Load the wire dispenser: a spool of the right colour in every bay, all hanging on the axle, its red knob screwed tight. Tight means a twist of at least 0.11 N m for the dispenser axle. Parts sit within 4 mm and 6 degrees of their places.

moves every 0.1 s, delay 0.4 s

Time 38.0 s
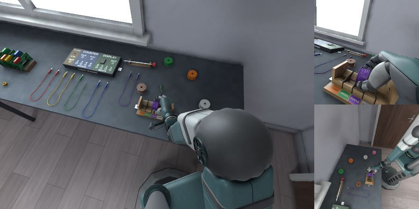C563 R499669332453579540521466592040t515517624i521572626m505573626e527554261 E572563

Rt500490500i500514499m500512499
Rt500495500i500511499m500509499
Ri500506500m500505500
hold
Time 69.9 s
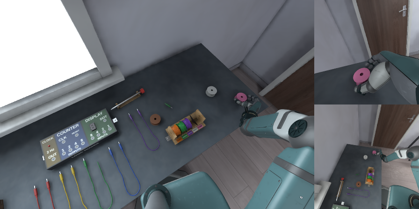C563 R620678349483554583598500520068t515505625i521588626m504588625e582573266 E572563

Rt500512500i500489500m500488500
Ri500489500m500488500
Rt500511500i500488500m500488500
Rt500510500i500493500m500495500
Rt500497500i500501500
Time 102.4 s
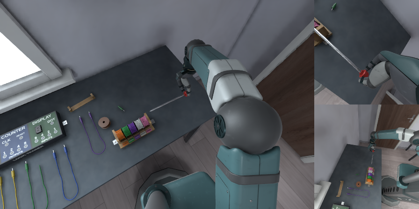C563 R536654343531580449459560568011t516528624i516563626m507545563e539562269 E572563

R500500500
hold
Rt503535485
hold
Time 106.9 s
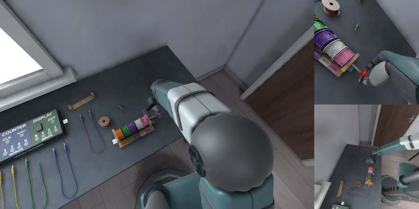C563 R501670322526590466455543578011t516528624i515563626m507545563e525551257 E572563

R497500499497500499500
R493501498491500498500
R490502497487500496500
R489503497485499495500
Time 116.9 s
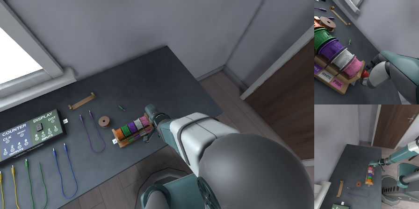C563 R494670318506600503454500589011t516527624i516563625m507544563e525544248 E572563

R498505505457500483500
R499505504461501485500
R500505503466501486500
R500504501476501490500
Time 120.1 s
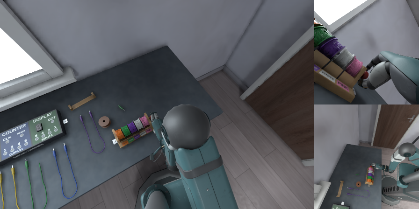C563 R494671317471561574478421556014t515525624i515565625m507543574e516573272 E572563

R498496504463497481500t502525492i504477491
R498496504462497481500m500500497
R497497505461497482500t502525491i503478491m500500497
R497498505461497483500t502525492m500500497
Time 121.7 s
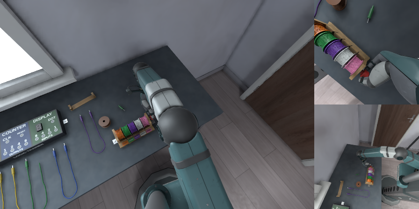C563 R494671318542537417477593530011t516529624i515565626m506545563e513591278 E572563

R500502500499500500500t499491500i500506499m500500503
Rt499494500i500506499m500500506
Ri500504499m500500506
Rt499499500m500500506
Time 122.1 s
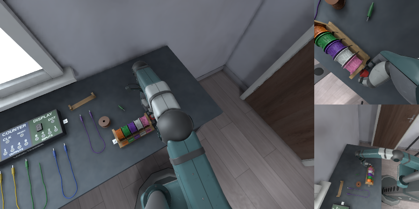C563 R494671319542534416479594527014t517527624i516569626m506544564e512596279 E572563

Ri499499500m500500505
hold
Ri500499500
hold
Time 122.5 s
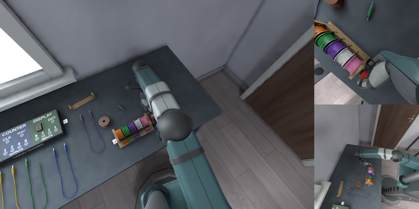C563 R494671319542533415479594526023t516521624i516574625m506543570e512596279 E572563

Rm500500501
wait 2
R500500499505500502500
R501499499511499505500
R501495498521499509500
R501494497530499512500
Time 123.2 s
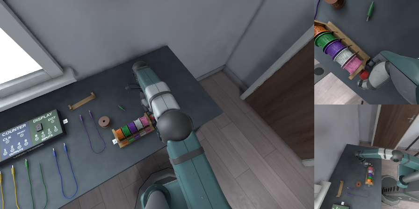C563 R494671319542533415479594526023t515521624i515573625m506543574e512596279 E572563

R502493495538499515500
R503494493542499517500
R503495493544500517500
R503497492544501517500
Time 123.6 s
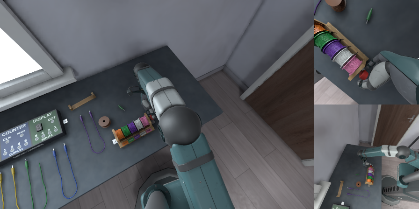C563 R494671318538558428468581549022t515521624i515573625m506543574e515574272 E572563

R503499492542502517500
R503500492540503518500
R503501493539503518500
R503502493538503518500
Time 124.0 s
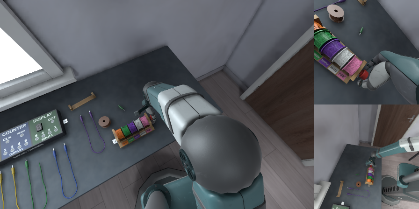C563 R494671318522593469455538581022t515521624i515573625m506543574e521552257 E572563

R503504494537503519500
R503505495536503519500t500509500i500491500
R502506495535502519500t500504500i500496500
R502506496530501517500t500501500i500498500
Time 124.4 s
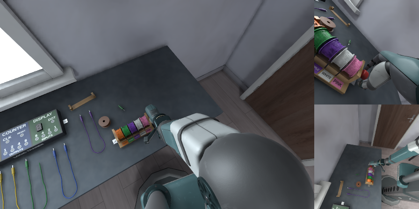C563 R494670317494595530458470586022t515521624i515573625m506543574e524546251 E572563

R502506497520501511500t500499500i500495500
R501504499511500506500i500495500
R500503500505500503500i500495500
R500502500500500500500t501507499i501493498m500500499
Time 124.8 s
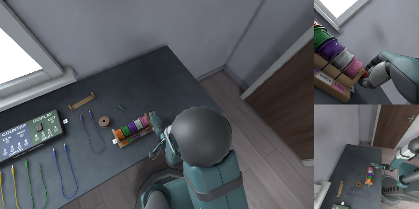C563 R494670316474567569474426562016t515525624i515568625m506543574e517568269 E572563

R500500501494500497500t501516496i502485495m500500497
R499499502487500493500t502524493i503476491
R498497503477499487500m500500497
R498496504469498482500t502523493i504477491m500500497
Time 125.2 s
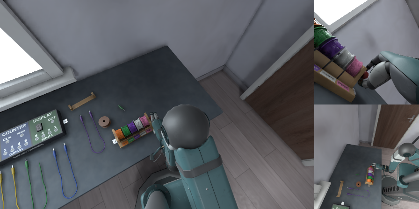C563 R494671316470559575479419555015t515525624i515566626m506543574e516575273 E572563

R498496505464498481500m500500497
R498497505463497481500m500500497
R498498505462497481500m500500497
R498499506462497482500
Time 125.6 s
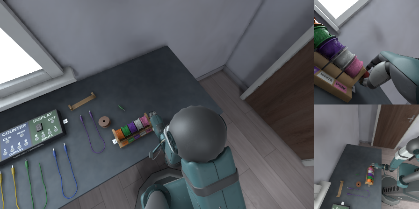C563 R494671317481581555466442574011t515528624i515563625m506543570e520557261 E572563

R497499506460497483500t502524492i504478492m500500497
R497501506458498482500
R497502507456498482500t501524492m500500497
R497503506456499483500
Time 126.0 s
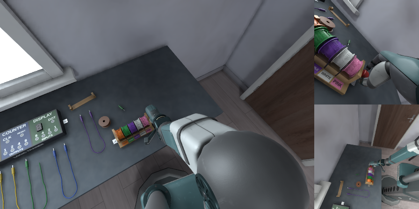C563 R494671318505600506454497589011t516527624i515563625m507544567e525544248 E572563

R497504506457500483500
R497505505460501484500t500523492m500501499
R498505505464501485500
R499504503473501489500
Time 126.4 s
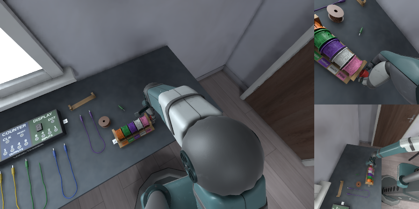C563 R494671318529582450459558571011t517528624i516564625m507544564e520557261 E572563

R499503502483501493500t499521493
R500502501491501496500t500510498i502488497
R500501501t500499500i501500500
R500500501501500501500t500497500i500502500
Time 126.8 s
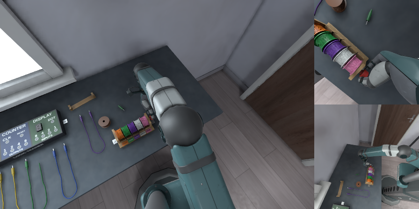C563 R494671318541541419475591534011t517529624i515565626m507545563e513587277 E572563

R500500500507499503500t500495500i500503500
R501499499516499507500t500492500i500506499m500499503
R502496497527498511500t499494500m500499507
R503494495535498514500t499497500m500499509
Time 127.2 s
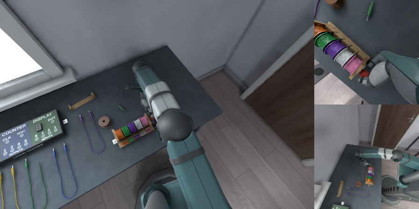C563 R493671318542534416479594528014t517527624i515568626m507545563e512595279 E572563

R503494493541499516500i500501500
R503495493544500517500t499500500m500500505
R503496493544501517500
R503498492543502517500
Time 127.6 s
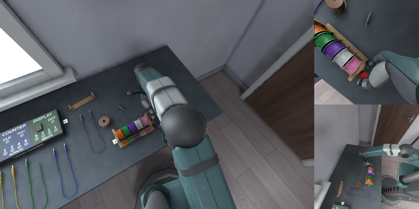C563 R494671318536565433465576555023t516521624i515573625m507543569e516569269 E572563

R503500492541503518500
R503501492540503518500
R503502493538503518500
R502503494537503518500
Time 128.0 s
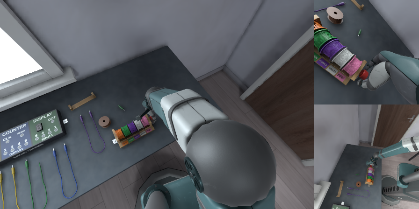C563 R494671318518596477454529584023t515521624i515573625m507543574e522549254 E572563

R502504495536503519500t500504500i500496500
R502506495535502519500t500503500
R503507495533502518500t500509499i501491499m500500499
R502506496524501514500t500504500i500495500m499500500
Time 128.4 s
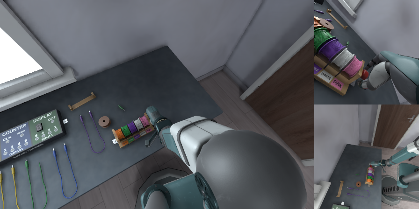C563 R494670317493595531459469586023t515520624i515573625m507543574e524545249 E572563

R501505498515500508500t500498500i500496500
R500503499507500504500t500501500
Rt501512497i501490497m500500498
Rt502521494i503481493m501500497
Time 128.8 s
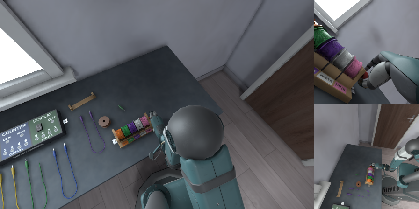C563 R494670316472564572476423559014t515526624i516566625m506543573e516570270 E572563

hold
Rt502519495i503481494m500500497
Rm500500497
Rm500500497
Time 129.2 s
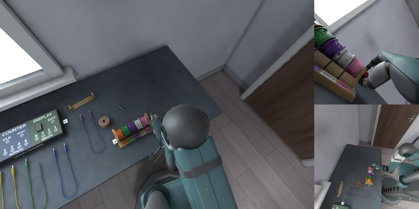C563 R494671316470558576479419554012t515527624i516565625m506543572e515575273 E572563

Rm500500497
hold
Rm500500497
R500500500499500499500
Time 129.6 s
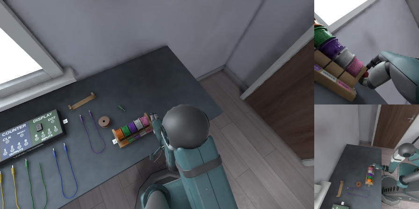C563 R494671316470558576479419554011t516528624i516565625m507543568e515576273 E572563

R500500501495500497500
R499499502489500494500m500501498
R498497504479499488500i502479492
R497497505470499483500t502521493i503477491
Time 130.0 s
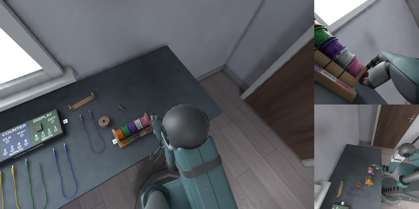C563 R494671316470558576479419554011t516528624i516565625m507543566e515576273 E572563

R497497506465498481500m500501499
R497497506463497481500i503478492
R497497506463497481500
R497498507462497482500
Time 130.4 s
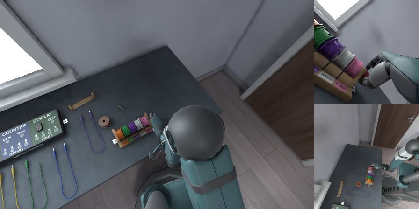C563 R494671317480580557467440573011t516528624i516565625m507544563e519558262 E572563

R498499507461497482500
R498500507458497482500
R497501508457498482500
R497502508456499483500
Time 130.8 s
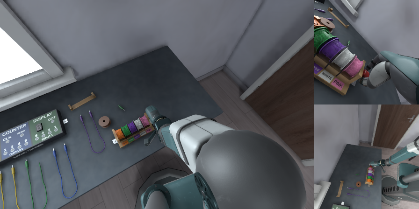C563 R494671318504600509455494589011t516528624i515564624m507545563e525544248 E572563

R498504507457500483500
R498505506459501484500
R498505505463502485500
R499504504471502488500
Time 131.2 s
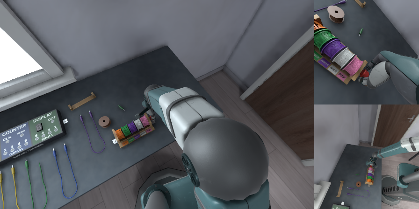C563 R494671318528583453458555572012t517528624i515564625m507545563e520555260 E572563

R499503503481501492500
R500501502490501496500t499512497i502487497
Rt500501500i500499500
R500500501501500500500t500498500i500501500
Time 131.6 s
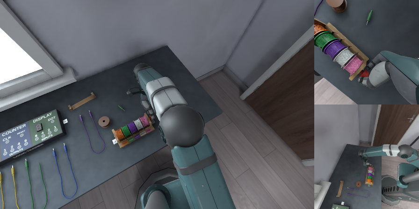C563 R494671318541542419475590535011t517529624i515565625m507545563e513586276 E572563

R500500501506499503500t500495500i500503499
R500499500514499506500t499493500i500505499m500500502
R501496498525499510500t498493500i500506500m500499506
R502494496534499514500t498496500i500503500
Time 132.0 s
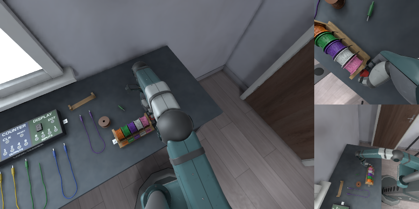C563 R493671318542534416479594527013t517528624i515567626m507545563e512595279 E572563

R503493494540499516500m500500506
R503495493543499517500m500500506
R503496492544500517500
R503497492543502517500m500499503
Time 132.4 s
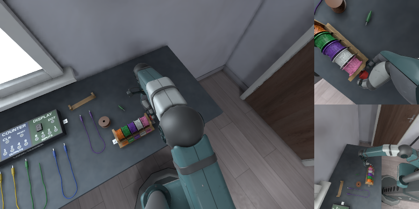C563 R493671318538557427469582548022t516521624i515572625m507544566e514579274 E572563

R503499492541503517500m500500502
R503501493540503518500
R503502493539503518500
R503503493537503518500
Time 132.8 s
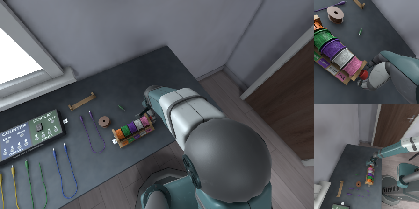C563 R494671318516597482454524586023t515520624i515572625m507544573e524546251 E572563

R503504494536503519500t500502500
R502505495535502519500t500508501i501492501
R502507495534502519500t500507499i501494499m500500499
R502507496526501515500t500504500i500496500m499500500
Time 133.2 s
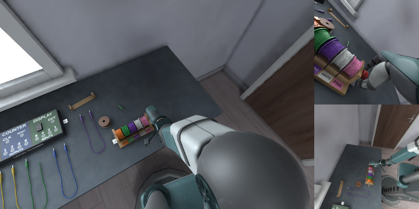C563 R494670317491593535459465584023t515520624i515573625m507544574e523547252 E572563

R502505498517500509500t500499500i500495500
R501503500508500504500t500504499i500496499
R500502500t501514497i502488497m500500497
R500501500498500499500t502523493i503480493
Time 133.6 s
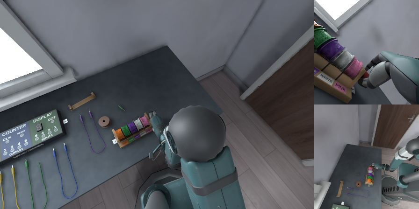C563 R494671316472565571476424560015t515526624i516567625m506544574e517570270 E572563

R499500501493500496500t502522493i503479492m501500497
R498498503483500490500t502522493i503477492m500500497
R498496505473499485500m500500497
R497496506466498482500t503522493m500500497
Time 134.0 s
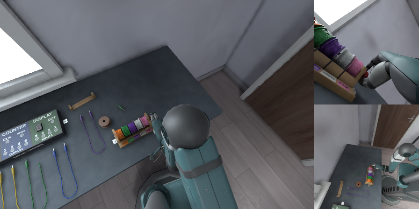C563 R494671316471559575478420555011t515528624i516565625m506544572e516574272 E572563

R497497506464498481500m500500497
R497498507463497481500
R497499507462497481500m500500497
R497500507461497482500
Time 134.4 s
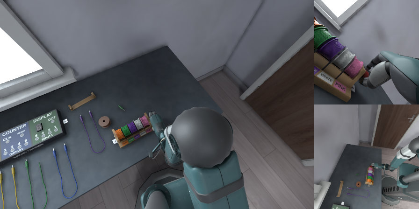C563 R494671317483584551465447577011t515528624i515564625m506544568e521554259 E572563

R497501507459497482500m500500497
R497503507457497482500
R497504507456498482500
R497505506456500483500
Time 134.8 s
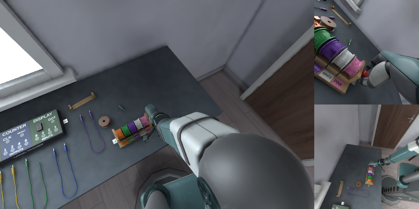C563 R494671318507600501454502589011t516528624i515564625m506544565e525544248 E572563

R498506505458501483500
R498506504461501485500
R499506503467501486500t500523492m500501499
R500504501477501490500
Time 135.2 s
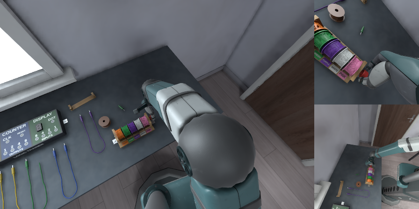C563 R494671318529583452459556572011t517528624i515564625m506544563e521553258 E572563

R500502500487501494500t499517495i503483495m500501500
R500501500494500497500t500506499i501494499m500500501
R501501500497500499500t500498500i500501500m500499501
Rt500496500i500502499
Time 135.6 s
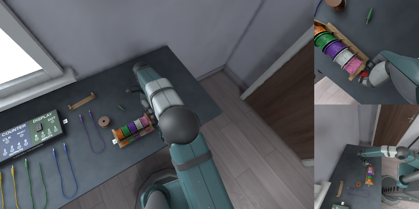C563 R493671318541539418477592532011t517528624i515564625m506545562e513590277 E572563

Rt500495500i500504500
Rt499493500i500506500m500499505
Rt499496500m500499507
R500500500m500499507
